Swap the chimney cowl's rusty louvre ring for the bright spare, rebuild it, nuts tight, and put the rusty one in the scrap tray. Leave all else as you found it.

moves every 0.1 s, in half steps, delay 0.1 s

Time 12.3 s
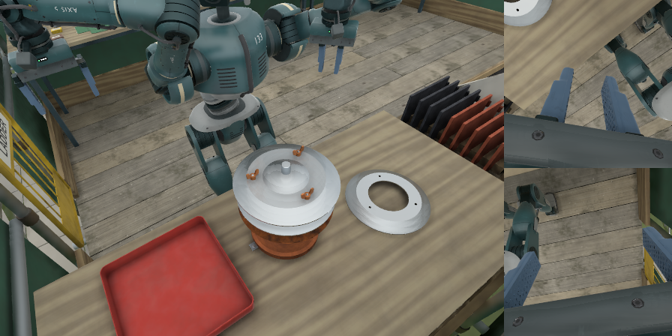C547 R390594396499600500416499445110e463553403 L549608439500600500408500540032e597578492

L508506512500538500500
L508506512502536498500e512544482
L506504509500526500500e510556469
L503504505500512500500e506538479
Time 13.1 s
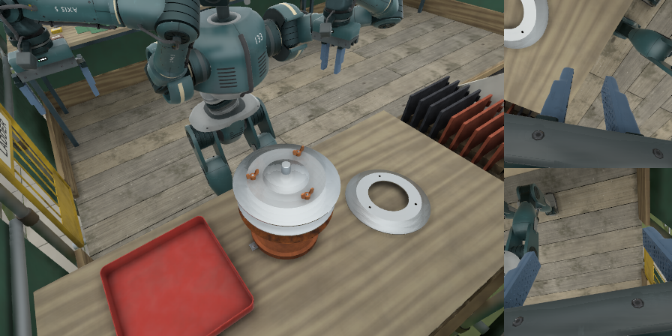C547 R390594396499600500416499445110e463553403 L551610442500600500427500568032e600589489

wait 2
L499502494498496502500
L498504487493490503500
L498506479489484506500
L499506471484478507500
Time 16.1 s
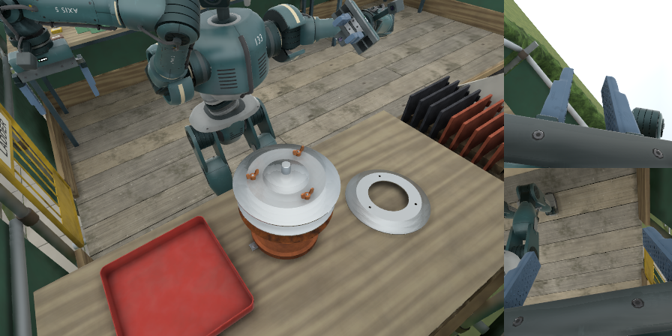C547 R390594396499600500416499445110e463554403 L541563404445468423447442562032e605605509

L392508598467556449500e499486484
L405538594474554444500e499484484
L424562589481550439500e497480483
L446582579488546437500e497482483
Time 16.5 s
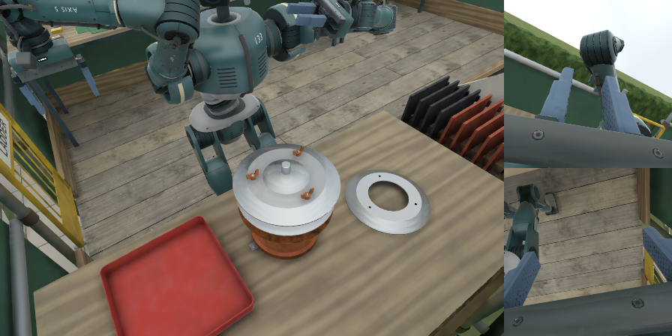C547 R390594396499600500416499445110e463553403 L518564424410480460465477591032e605602506

L469592569492540433500e497482483
L491600557497532432500e497484485
L511602547501526431500e496482487
L530598536503520431500e496482487
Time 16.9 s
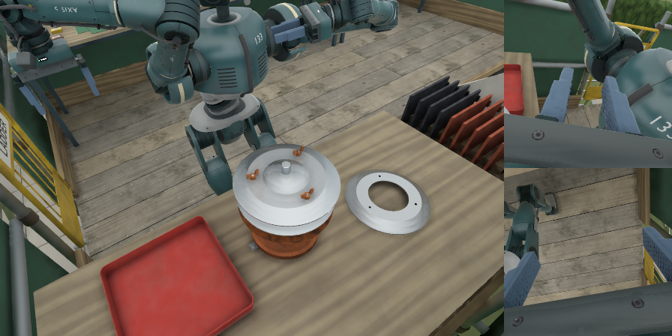C547 R390594396499600500416499445110e463553403 L511583439404524488487495599032e604598503

L546588527505512432500e496484487
L557580519504508434500e496484489
L567568513506504436500e498484491
L572554507507498440500e496484489
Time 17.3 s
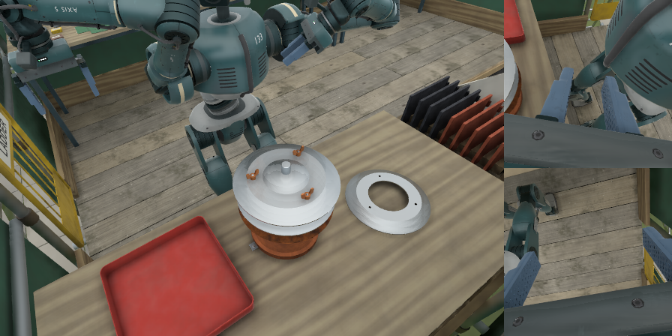C547 R390594396499600500416499445110e463554403 L520603445426568499496497600032e604595501

L575542504505494444500e496486491
L573532504504492448500e494486489
L569522501505492452500e496484491
L565514502504490458500e497490493
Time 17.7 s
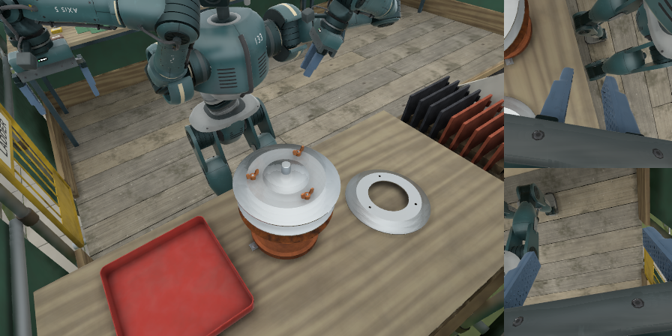C547 R390594396499600500416499445110e463554403 L536612446460592500491496599032e603592499

L559508501503490464500e497490495
L551502501502490468500e497492493
L540498502501490474500e497492495
L532498502500492478500e498494498
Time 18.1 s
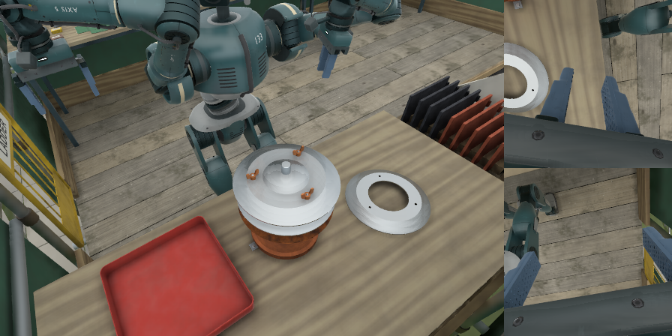C547 R390594396499600500416499445110e463553403 L549614447487599500482497598032e602590498

L526498501501494484500e500498498
L518498501500496490500
hold
L502500500500500498500
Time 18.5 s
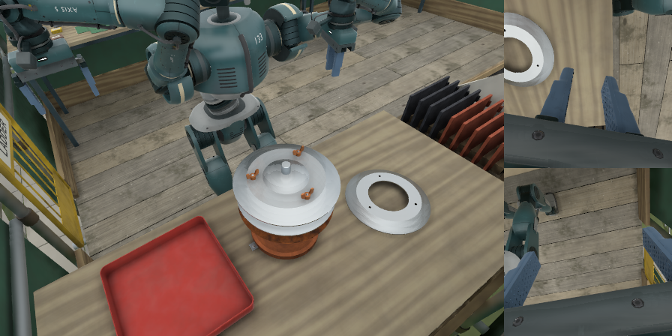C547 R390594396499600500416499445110e463553403 L554613447499600500478500597032e602589498

hold
hold
hold
R499500504502502500500
R499502508504506501500
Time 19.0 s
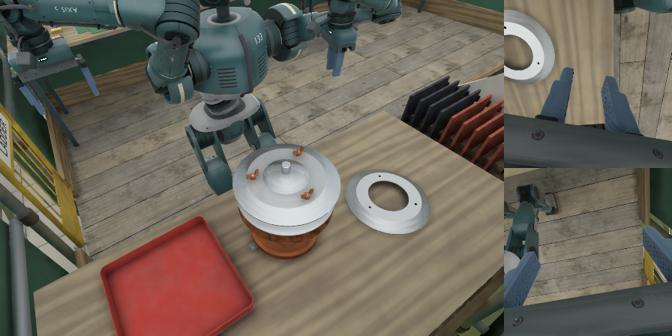C547 R390594396499600500416499445110e463553403 L555613447500600500477500597032e602589498

R497504514508510501500
R496504522512516502500
R494504529516522501500
R493504537520526504500
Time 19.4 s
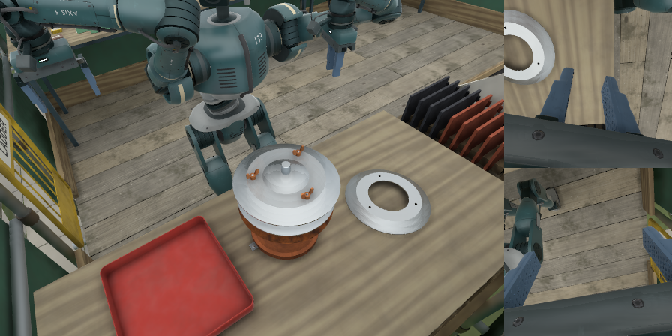C547 R389594399498600505412501452110e463555401 L555613447500600500478500597032e602589498

R494502542524530504500
R497500548527536507500
R500496555531542510500
R503490560533546510500e490534466
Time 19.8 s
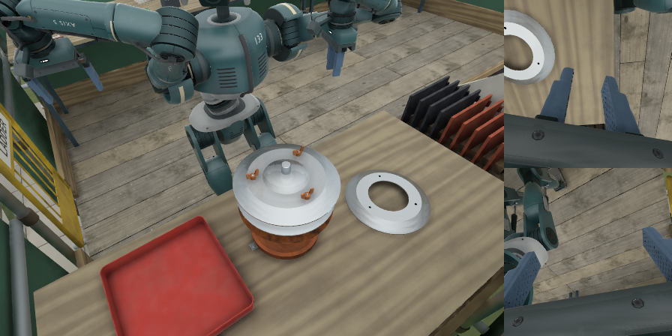C547 R388595408498597522404504473110e461560395 L555613447500600500478500597032e602589498

R510484563536552513500e486538465
R516478566539558518500e485546461
R524472566543562522500e482554458
R535464564544566525500e478560457
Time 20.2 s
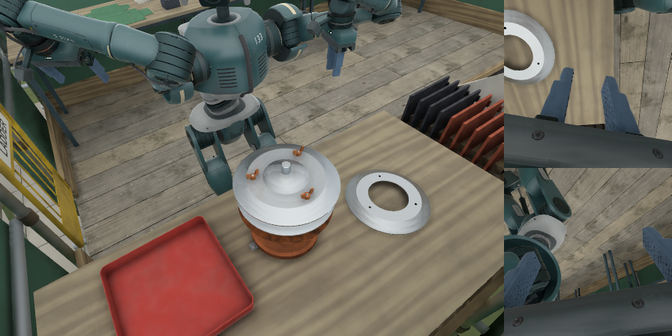C547 R390592421502588547401496512110e459569387 L555613447500600500478500597032e602589498

R546456558545568529500e475564459
R558450550548572536500e471570460
R570448540551576540500e467576461
R583448526555580545500e462578466
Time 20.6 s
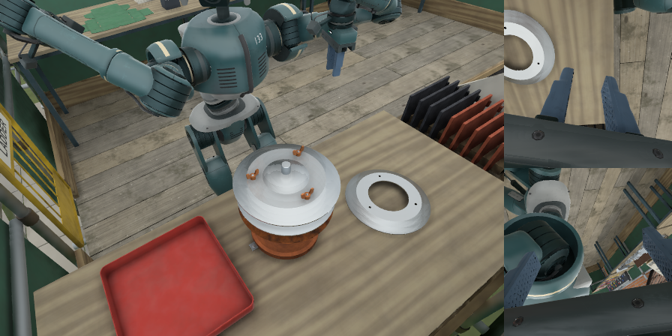C547 R400583434514570570423464552110e454582378 L555613447500600500478500597032e602589498

R596448510556582549500e459580472
R607454492557586554500e452582477
R619462472560588560500e444586481
R631472453561590562500e445582488
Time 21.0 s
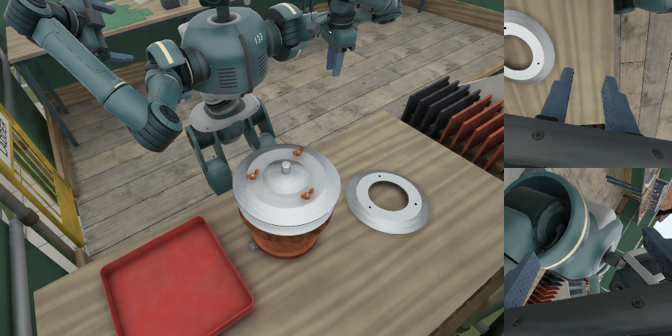C547 R420572436538550578481422559110e445599372 L555614447500600500477500597032e602589498

R635478440558588558500e448564494
R634480436544580545500e458532498
R628476437531568530500e474508499
R622474438517560517500e482490499
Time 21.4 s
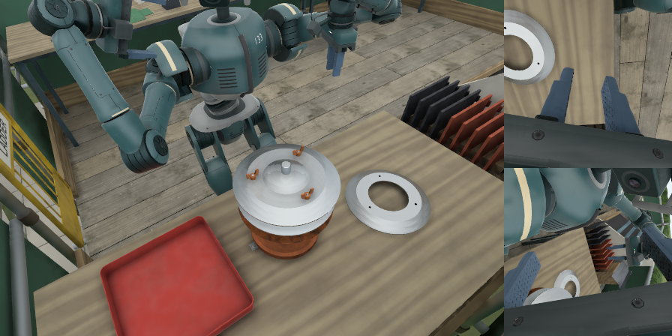C547 R448567425565543563544411515110e435612370 L555613447500600500478500597032e602589498

R618472435508558512500e488476498
R615476428500560508500e492468500 Le500500500
R609482419497562506500e494468501 L500498500
R601490409493562505500
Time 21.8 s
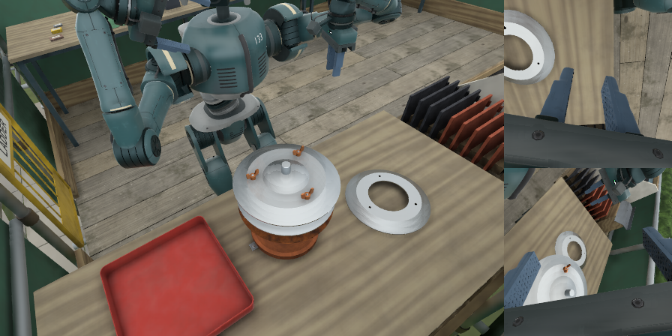C547 R474562411581547535555418485110e432608370 L555613447500600500478500597032e602589498

R590494399489564506500
R576496390485564505500
R563500384480564506500
R553506384471558511500
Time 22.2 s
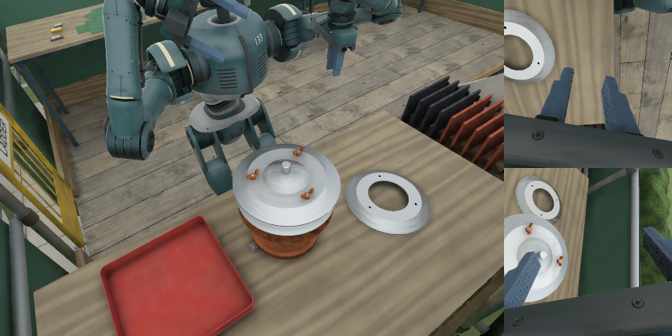C547 R493562390584553492548419466110e430602370 L555613447500600500478500597032e602589497

R552518396461536525500e502472502
R557536425455502542500e511470504
R560550461459470555500e522474504
R558554486467452557500e526476505
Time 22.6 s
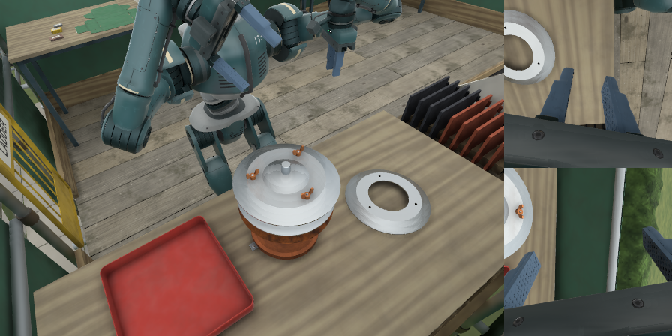C547 R505567368568560458555420474110e431596371 L555613447500600500478500597032e602589497

R553554500474444554500e528478505
R548556505476440552500e529484506
R542556506479438549500e529484506
R538554505484440544500e529488506
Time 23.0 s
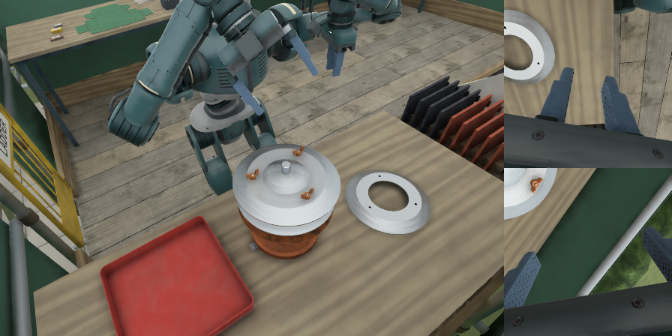C547 R516579367554577467584448517110e437592372 L555613447500600500478500597032e602589498

R532552502486440540500e525482507
R528550501487440538500e527486507
R524548501489442535500e523484508
R520546500492444533500e525486509
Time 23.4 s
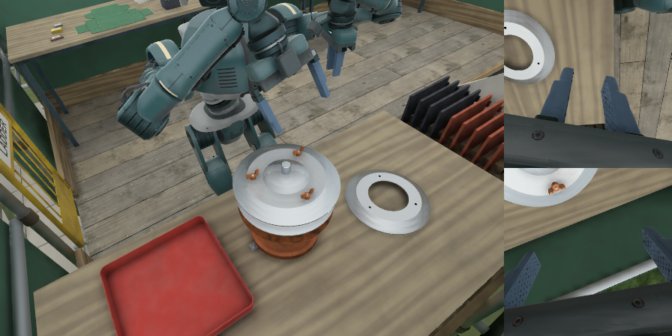C547 R524591367540589479578479559110e443589373 L555613447500600500478500597032e602589498

R517542497492444529500e523486508
R515540497493446525500e521486508
R513538496496448524500e521486510
R509534494498450522500e521488510
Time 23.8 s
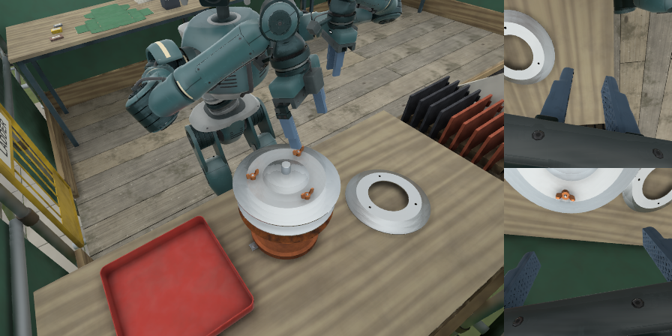C547 R527600367526596488550497586110e448585375 L555613447500600500478500597032e602589498

R508530491499452518500e517486509
R506528491499454516500e517488509
R504524491499456514500e517488509
R502520488499460514500e517490509
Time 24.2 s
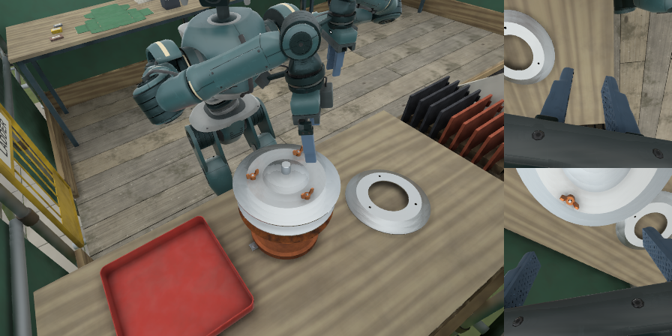C547 R529607365515599494516503599110e452583377 L555613447500600500478500597032e602589498

R502518488500462512500e517492509
R502518490500464510500e515492509
R500514488500466508500e511492508
R500510488501470506500e511490508
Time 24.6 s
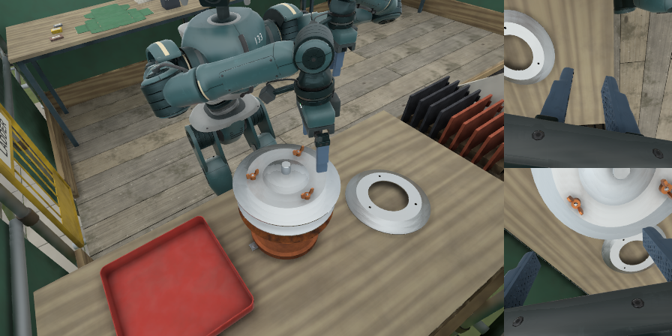C547 R530611363508600498487503599110e456581379 L555613447500600500478500597032e602589498

R500510488501472506500e508490510
R500508490499474506500e509494508
R500506490499476504500e509496506
R498504489501480504500e507494507
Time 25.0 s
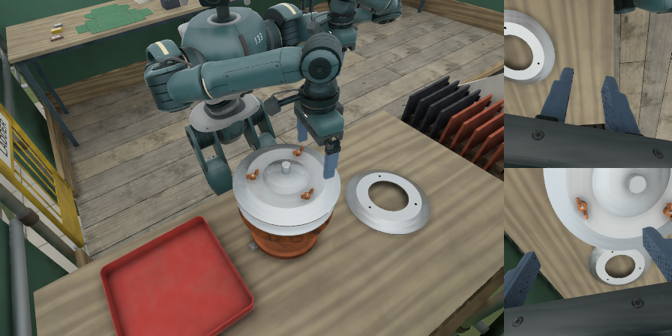C547 R530613360503600499466502594110e458579381 L555613447500600500478500597032e602589498

R498504491501482504500e507494505
R499504494500484502500e506496503
R500504492500486502500
R499502494500488502500
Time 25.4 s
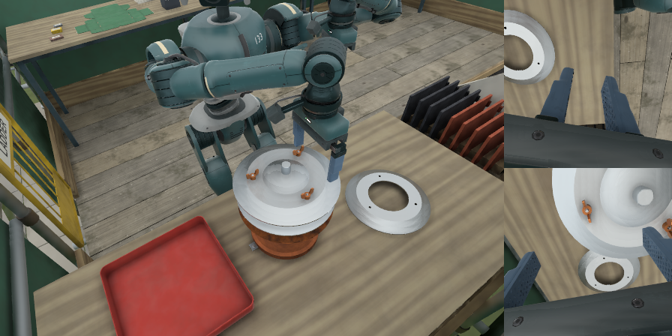C547 R529614359501600500453501588110e460578382 L555613447500600500478500597032e602589498

R499500496500490502500
R499500496500494500500e500494502
R498500498500496500500
hold
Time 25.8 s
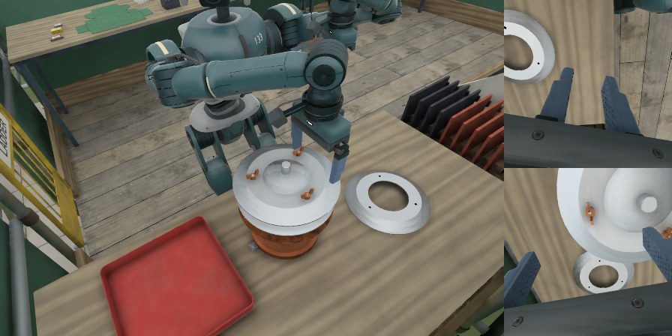C547 R529614357500600500447500585110e460578383 L555613447500600500478500597032e602589497

R500500500
hold
hold
R498518500500500500460
R498540500500500500460
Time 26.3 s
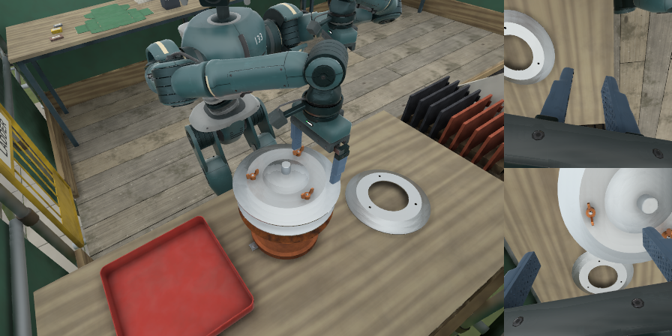C547 R529615357500600500446500584109e460577383 L555613447500600500478500597032e602589498

R494570501500502500460
R491592502500502500460
R491598502500500500460
R494592501500500500460
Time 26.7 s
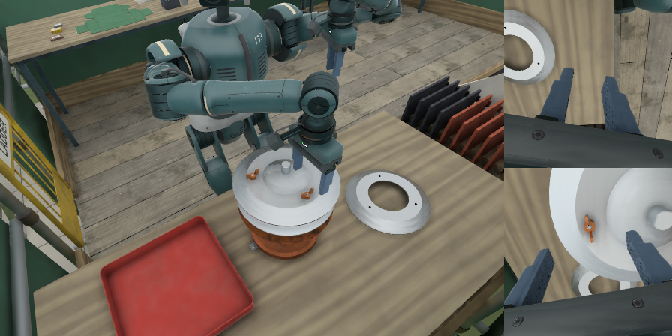C547 R528631358500600500447500585073e456583379 L555613447500600500478500597032e602589498

R498568500500500500463
R500542500
R500518500
R500504500
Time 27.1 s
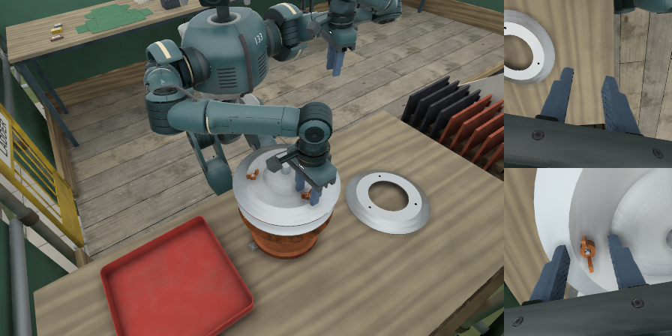C547 R527643358500600500447500585037e454590376 L555613447500600500478500597032e602589498

hold
R500500500500500500468
hold
hold
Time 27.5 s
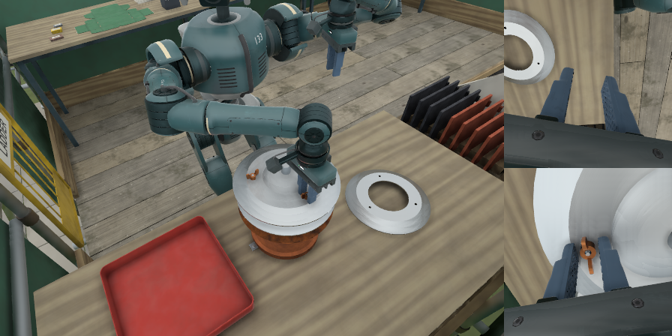C547 R527644358500600500447500585019e454590376 L555613447500600500478500597032e602589498

hold
R500500500500494500500
R500500500500456500500
R500500500500412500500
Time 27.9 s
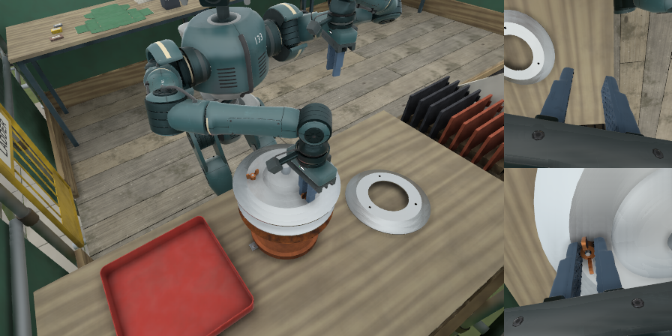C547 R527644358500600500442500582015e454590376 L555613447500600500478500597032e602589498

R500500500500392500500e498500500
R500500500500390500500
R500500502500388500500
R500500502500388502500
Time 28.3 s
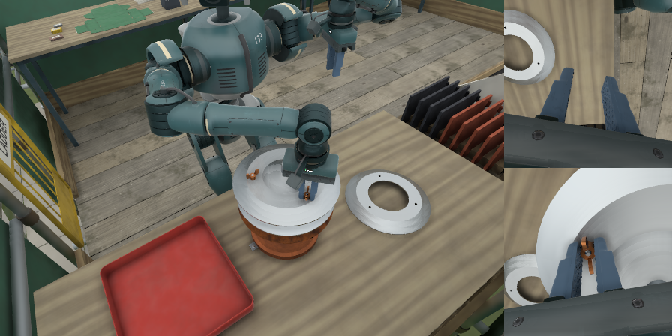C547 R527644358500600500402500518015e454591376 L555613447500600500478500597032e602589498

R500500502500388502500
R500500502500396502500
R498500502500434500500
R498500502500476500500
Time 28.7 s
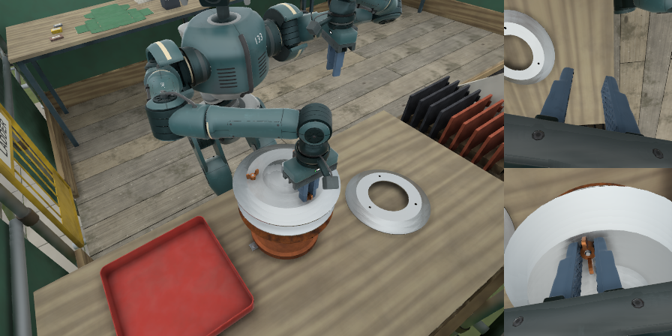C547 R527644358500600500417500445015e454593375 L555613447500600500478500597032e602589498

hold
hold
R498500502502500502521
hold
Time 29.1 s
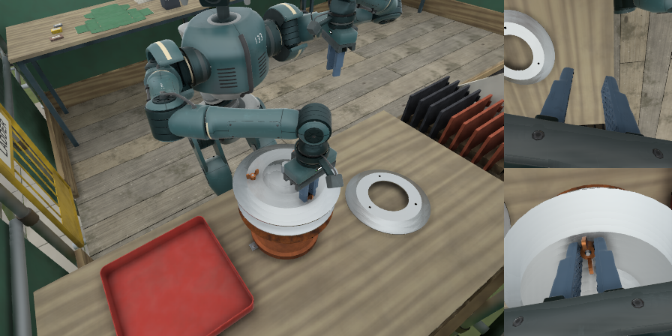C547 R527644358500600500419500441015e454593375 L555613447500600500478500597032e602589498

R500500500500502500500
hold
hold
hold
R489498506
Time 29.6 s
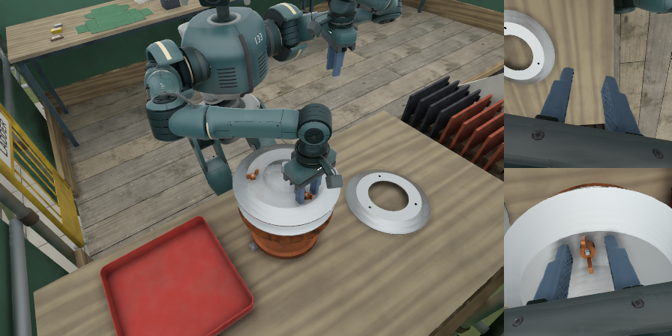C547 R527644358500600500419500441036e454593375 L555613447500600500478500597032e602589498

R470494517
R455492510
R452494487
R467498467
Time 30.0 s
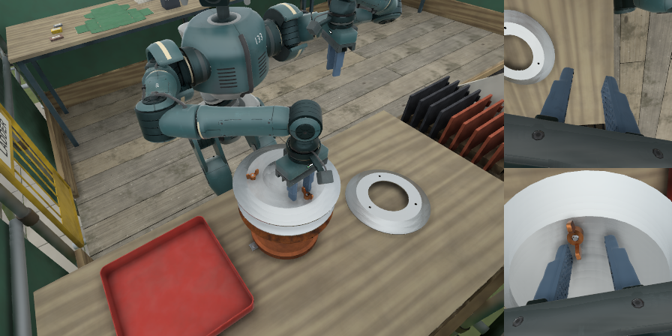C547 R522643360500600500419500441036e448592374 L555613447500600500478500597032e602589498

R492500456
R514502456
R530502461
R541500479
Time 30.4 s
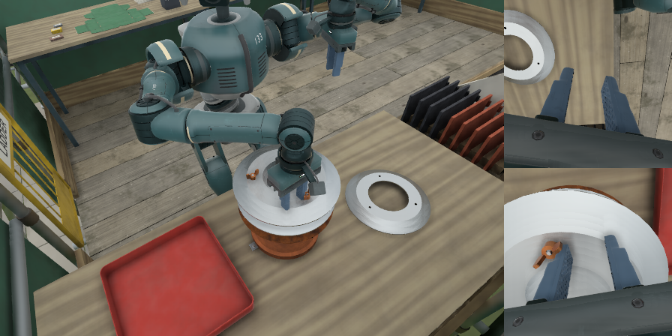C547 R519642352500600501419500441036e447593373 L554613447500600500478500597032e602589498

R547500509
R534498533
R510500543
R486500544
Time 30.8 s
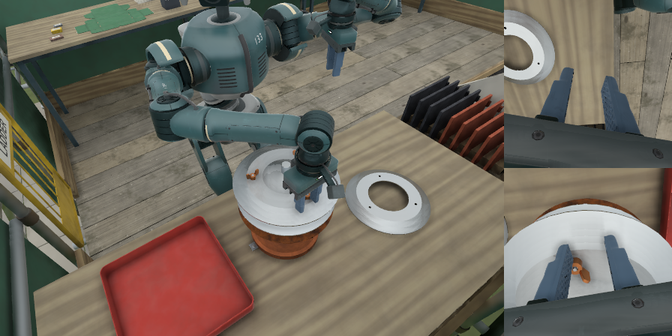C547 R527642352500600500419500441035e456593376 L555613447500600500478500597032e602589497

R470498541e459488490
R459498523
R453500491
R466500467
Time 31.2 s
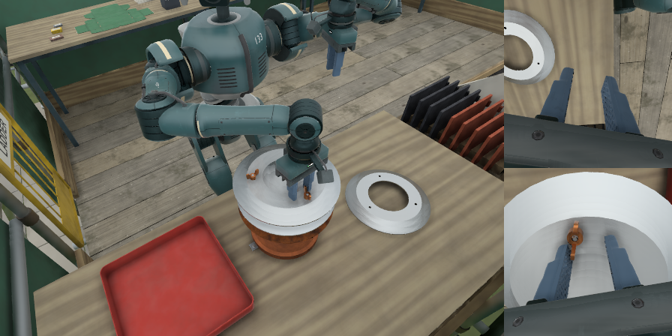C547 R522642360500600500419500441036e448592374 L555613447500600500478500597032e602589498

R490500455
R516500456
R532500461
R539500479
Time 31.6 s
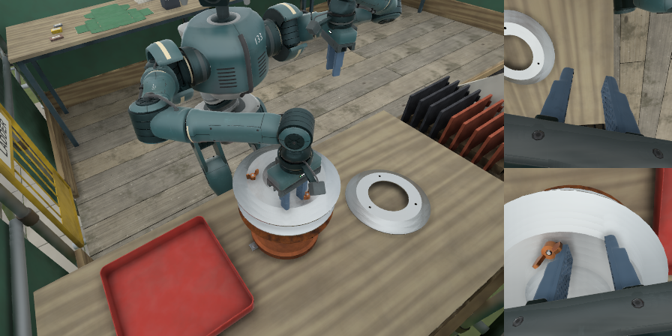C547 R519642352500600501419500441036e447592373 L554613447500600500478500597032e602589498

R545500509
R534500533
R512500543
R487500546
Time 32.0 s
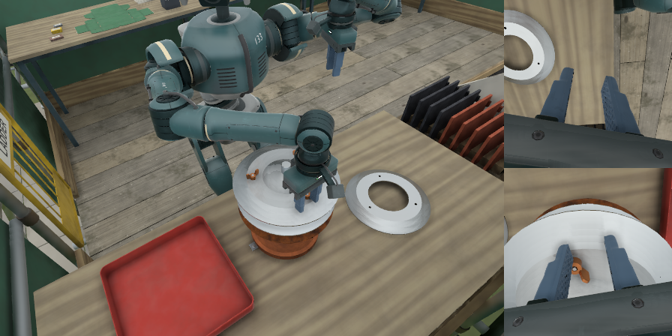C547 R527642352500600500419500441035e456593376 L555613447500600500478500597032e602589497

R468498541
R457498520
R453500491
R466502467
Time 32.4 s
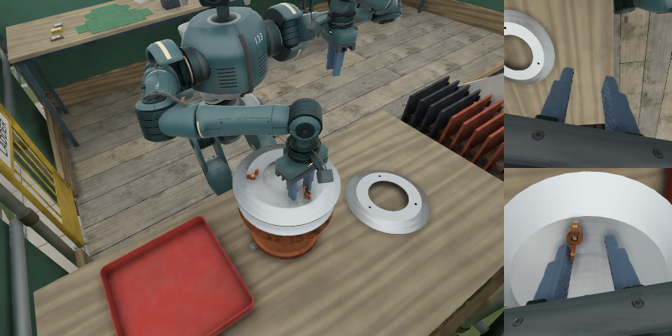C547 R522642360500600500419500441036e448592374 L555613447500600500478500597032e602589498

R490500455
R516500456
R532500461
R541500479
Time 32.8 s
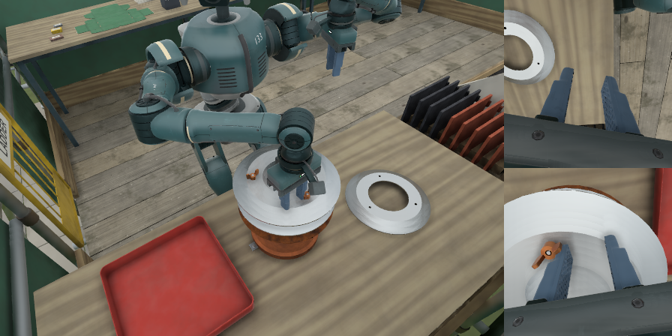C547 R519642352500600501419500441036e447593373 L554613447500600500478500597032e602589498

R545500509
R534500533
R512500545
R487500546
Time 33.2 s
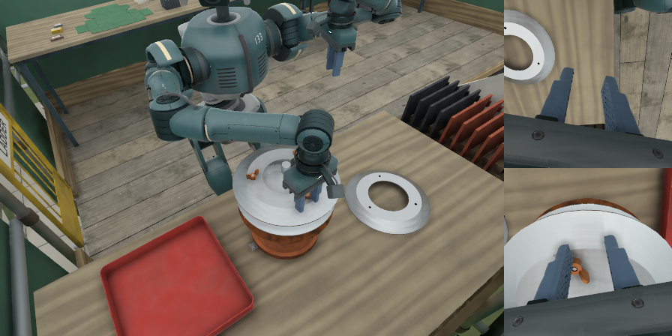C547 R527642352500600500419500441035e456593376 L555613447500600500478500597032e602589497

R470498541e457490490
R459498521e451490491
R453500491
R466500467
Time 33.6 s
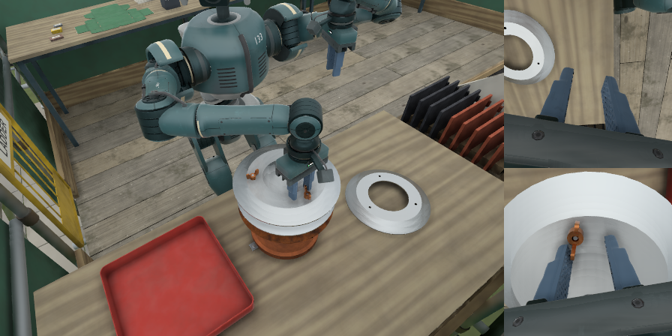C547 R522642360500600500419500441036e448592374 L555613447500600500478500597032e602589498

R490500455
R514500456
R530500461
R539500477
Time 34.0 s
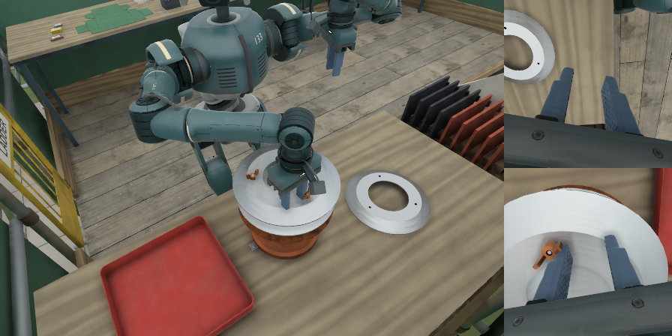C547 R519642352500600501419500441036e447592373 L554613447500600500478500597032e602589498

R547500509
R540500524
R523500517
hold
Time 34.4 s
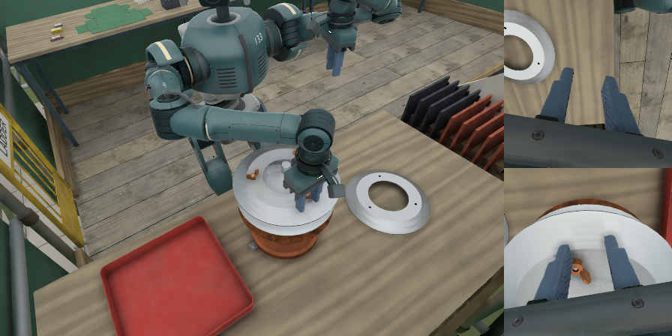C547 R527642352500600500419500441036e457593376 L555613447500600500478500597032e602589497

hold
hold
hold
R490500519
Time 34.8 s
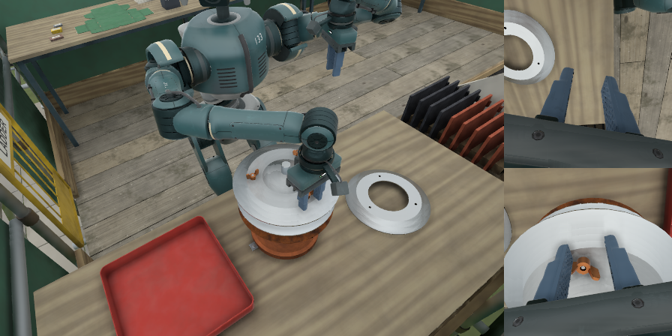C547 R528642352500600500419500441036e457593376 L555613447500600500478500597032e602589498

R485500534500500500493
R490502531
R501504516
R505506505
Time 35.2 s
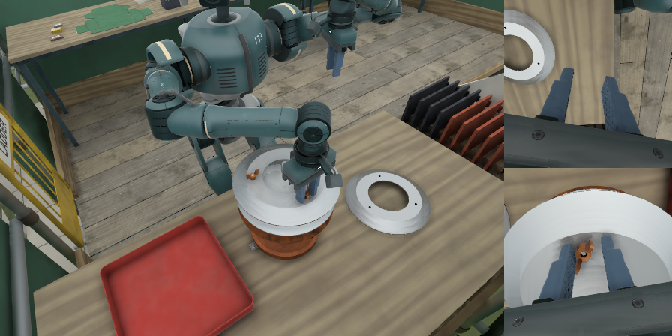C547 R527642357500600500419500441029e453592375 L554613447500600500478500597032e602589498

hold
hold
R500500500500500500471
hold
